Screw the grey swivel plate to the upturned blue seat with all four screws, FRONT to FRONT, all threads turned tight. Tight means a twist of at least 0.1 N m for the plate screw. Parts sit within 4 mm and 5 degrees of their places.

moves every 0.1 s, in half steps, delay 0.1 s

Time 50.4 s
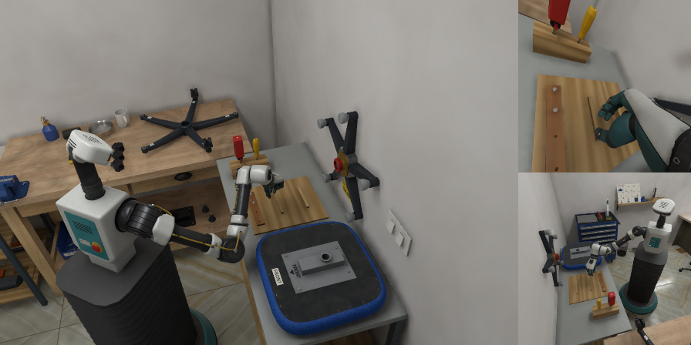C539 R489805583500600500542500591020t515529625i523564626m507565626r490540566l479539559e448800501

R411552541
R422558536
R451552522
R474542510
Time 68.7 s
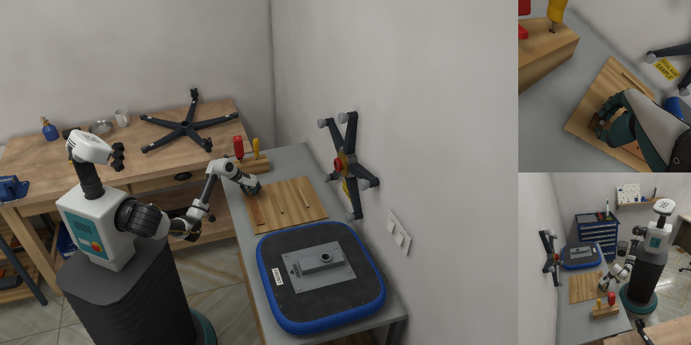C539 R466825607499600500597501525019t515530624i524564625m506564625r491540566l479539559e401814543

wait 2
Rt500505500i500495500m500495500
hold
Rt500505500i500495500m500494500
R497498499t500505500i500495500m500494500
Rt500505500i500495500m500494500
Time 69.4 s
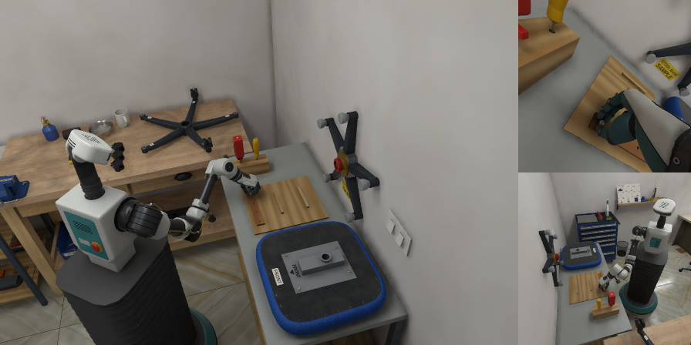C539 R466825607499600500597501525008t515535624i524559625m506558626r491540566l479539559e401814543

Rt500505500i500494500m500494500
Rt500502499i500498499m500499499
R497498499t501505498i499498499m500499499r499500499l500500499
Rr499500497l500500498
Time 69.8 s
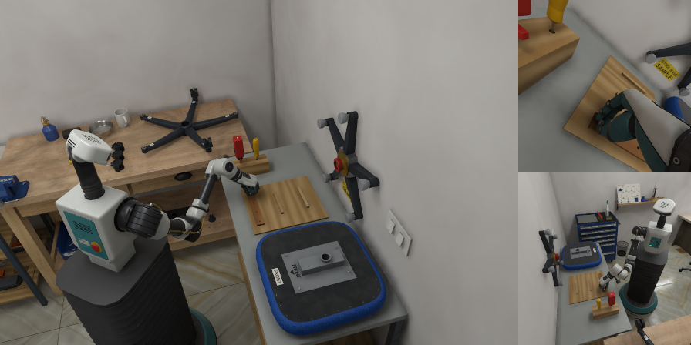C539 R466825607499600500597501525003t515537625i524555626m506554626r491540566l479539559e401814543

Rt501506498i499497499m500497499r500500497l500500497
Rr500500497
hold
Rt500505499r500501498l501501499
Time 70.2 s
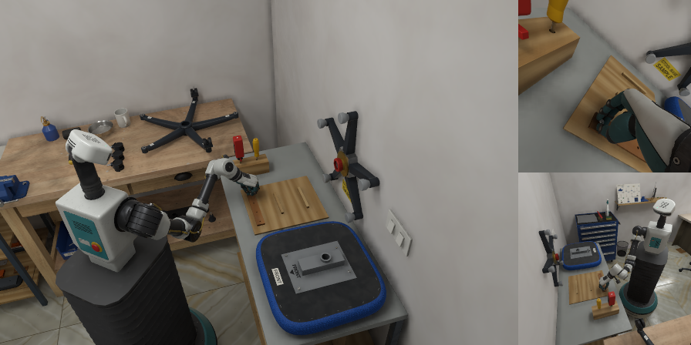C539 R466825607499600500597501525001t515538624i524556626m506553625r490540562l478539556e401814543

hold
hold
hold
hold
hold
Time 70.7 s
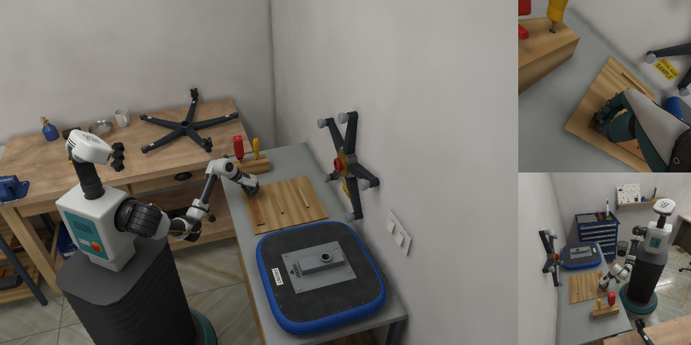C539 R466825607499600500597501525001t515538624i524556626m506553625r490541561l479540555e401814543

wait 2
R497482499
R499466498
R513454485500504500500
R530452465500508500500
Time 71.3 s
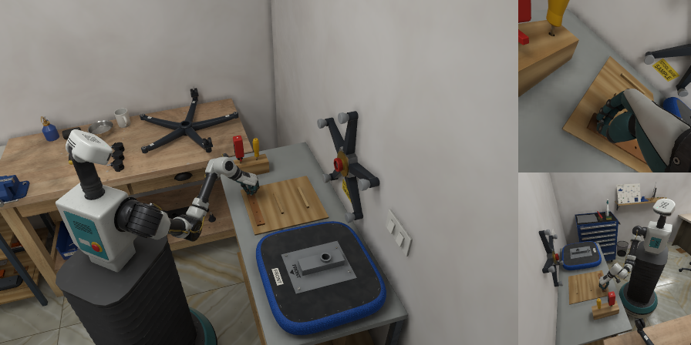C539 R466823607499600500597501525001t515538624i524556626m506553625r490541561l479540555e402813544

R552454439500512500500
R571458418500516500500
R581462407500518500500
R582468404499520498500
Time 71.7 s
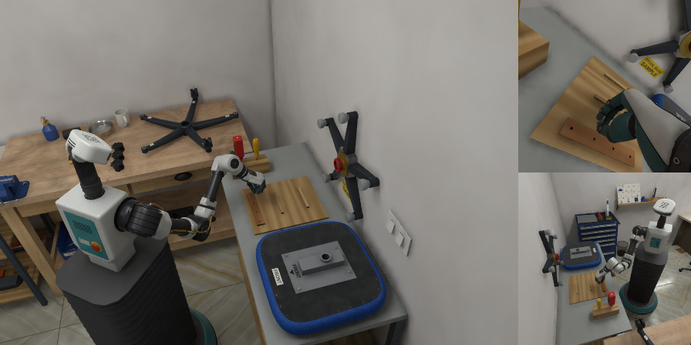C539 R476814596499600500599501517001t515538624i524556626m506553625r490541561l479540555e413812539

R582472404499520498500
R581472407500520500500
R581474407500520500500
R582478404499520498500
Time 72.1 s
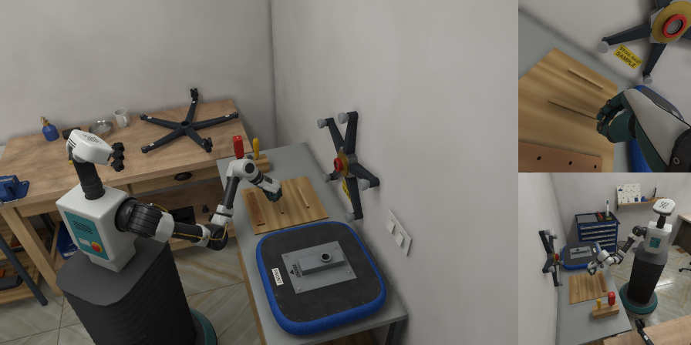C539 R494809576499600500600501503001t515538624i524556626m506553625r490541561l479540555e432809524

R582480404499520498500
R582480404500520500500i499496499m500499500
R582480404500520500500
R583482406499520498500
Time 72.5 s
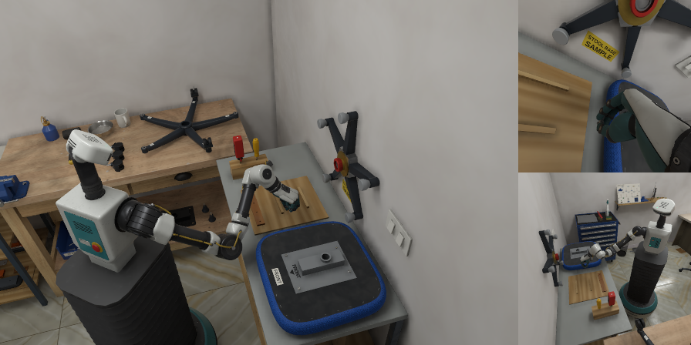C539 R512805556499600500599501488001t515538624i524556626m506553625r490541561l479540555e447800504

R582484404499520498500
R582488404502520499500
R582490404502520499500
R584492403499520498500
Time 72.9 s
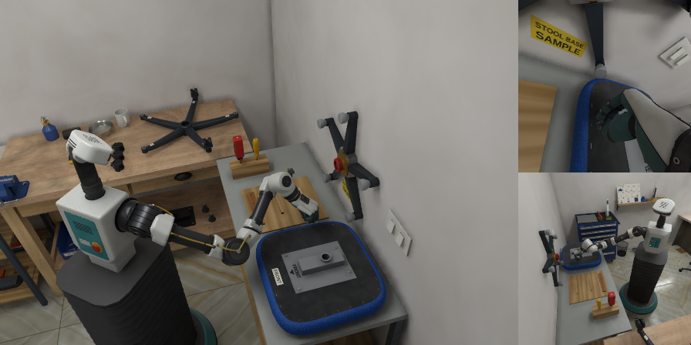C539 R530803536499600500597501474001t515538624i524556626m506553626r490541561l479540555e456787487

R581498407499520498500
R576506414499518498500
R555514435499512498500
R532520460499508498500
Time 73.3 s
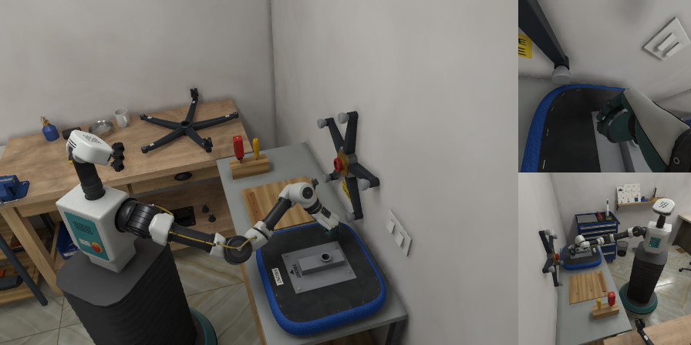C539 R548803517499600500592501461001t515538624i524556626m506553626r490541561l479540555e459779484

R514512482
R500504496
hold
hold
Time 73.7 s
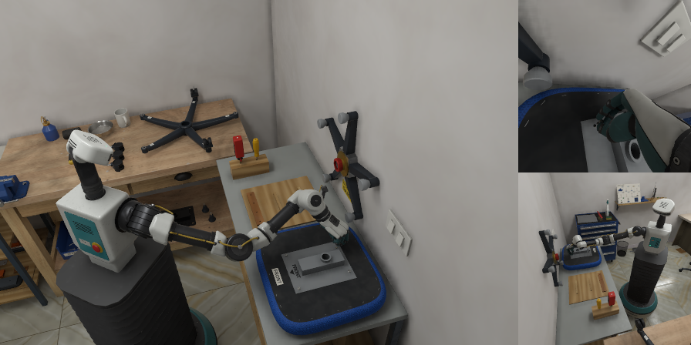C539 R553806511500600500590501457001t515538624i524556626m506553626r490541561l479540555e460779486

hold
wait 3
R495496498
hold
R496496497
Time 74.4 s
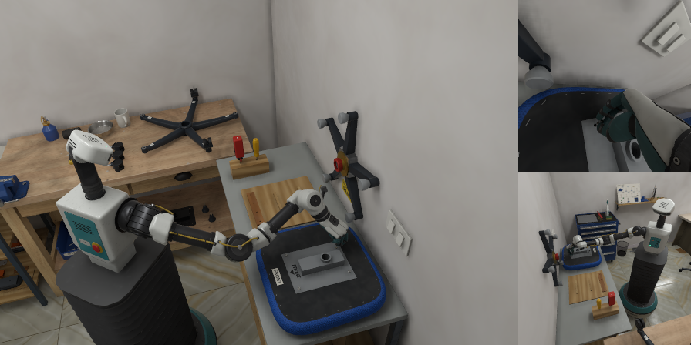C539 R553806511500600500591500457001t515538624i524556626m506553626r490541561l479540555e459779486

hold
hold
R495502498
R494508496t502504499i499495498
R496508495
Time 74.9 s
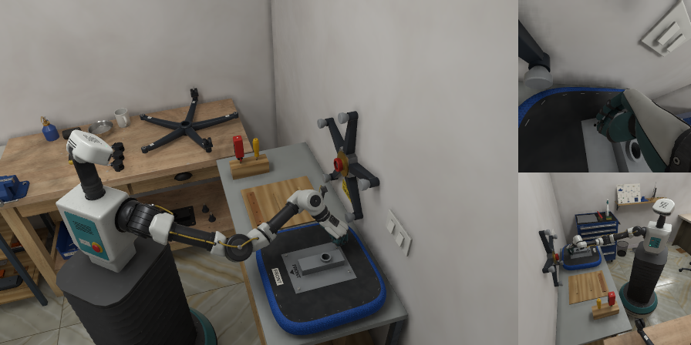C539 R553807511500600500591500457001t515538624i524556626m506553626r490541561l479540555e459779485

R496506497
hold
hold
hold
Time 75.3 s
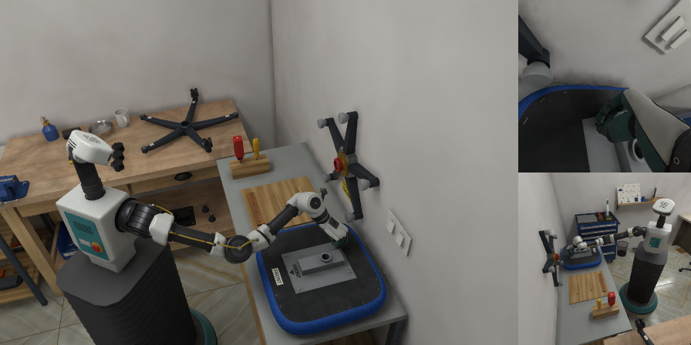C539 R553809511500600500590500457001t515538625i525555625m506553626r490541561l479540555e459780484

hold
R495498498
R495500498
R495500498
hold
R497498499
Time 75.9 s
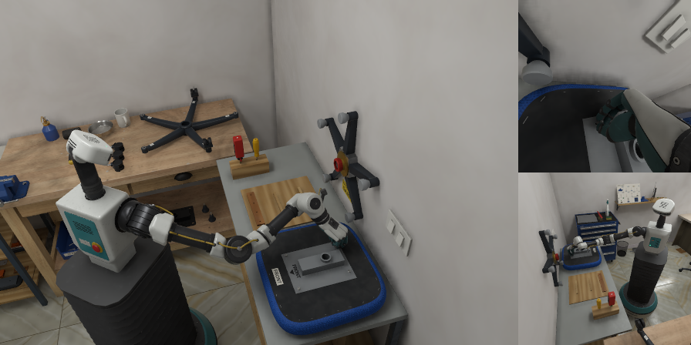C539 R552810511500600500590500457001t515538625i525555625m506553626r490541561l479540555e459780484

hold
R496500500
R495498498
R495498498
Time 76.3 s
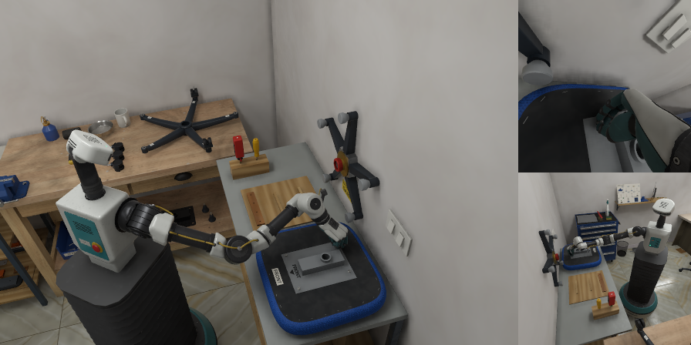C539 R553810511500600500591500457001t515538625i525555625m506553626r490541561l479540555e459780484

hold
R495498498
hold
R497498499
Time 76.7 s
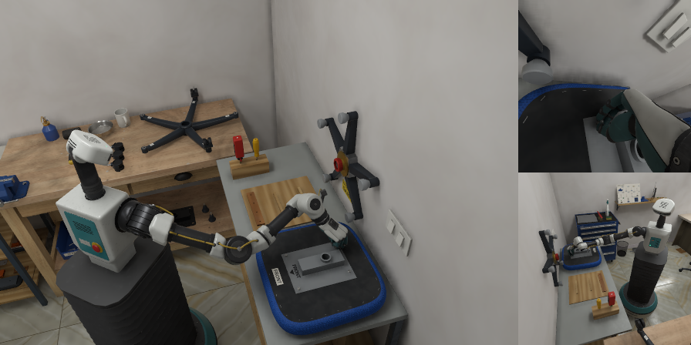C539 R552810511500600500590500457001t515538625i525555625m506553626r490541561l479540555e459780484

R497498499
hold
R495498498
R495502498
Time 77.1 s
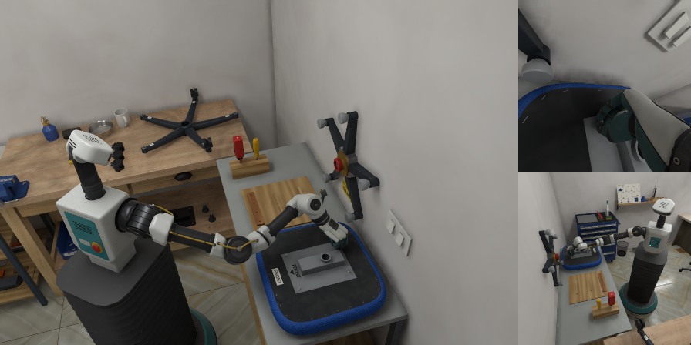C539 R553811511500600500591500457001t515538625i525555625m506553626r490541561l479540555e459780484

R495504498
Rt500504499
hold
hold
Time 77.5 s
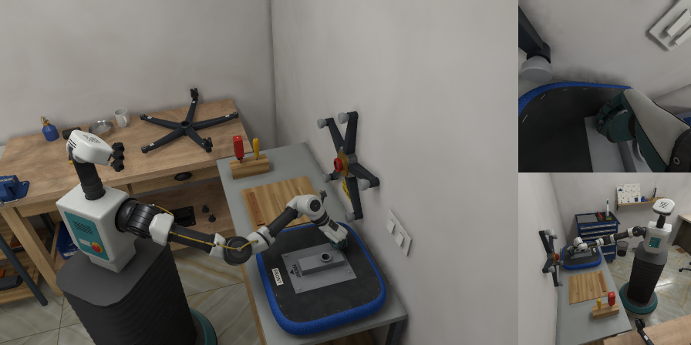C539 R552812511500600500591500457001t516538625i525555626m506553626r490541561l479540555e459781483

Rt500502499i499498499
R497496499t501500500i500501500m500499500
Rt500498500i500502500m500502500
R497492499t500496500i500504500m500505500
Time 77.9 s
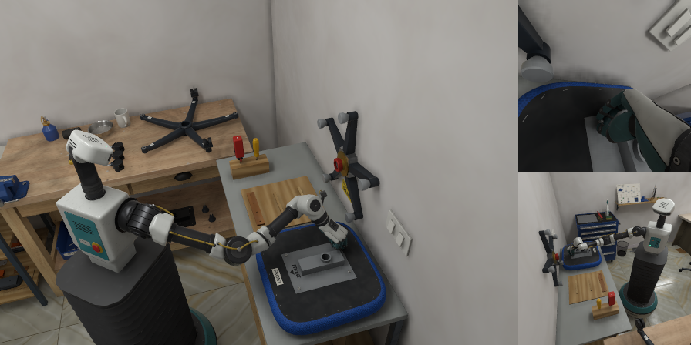C539 R552812511500600500590500457002t515537625i525556626m506553626r490541561l479540555e459781484

R496474500t500491500i500509500m500512500r500500501l500500501
R494452501t500493500i499507500m500512500r500500502l500500502
R494420510497496499500t500496500m500506500l500499503
R491400522498492501500r500500502
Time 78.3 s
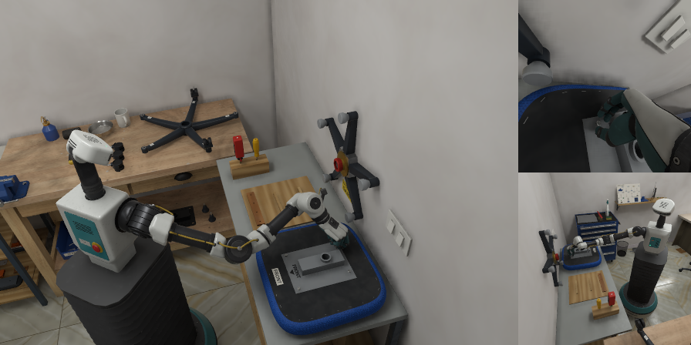C539 R552808511500600500591500457019t515530625i524564626m506564626r490541562l479540556e459779484

R485386543496486502500r500500502
R481386561495480503500i500499500m500499500r500500502l500500501
R477394580492474502500r500500502l500500501
R473400591492470502500
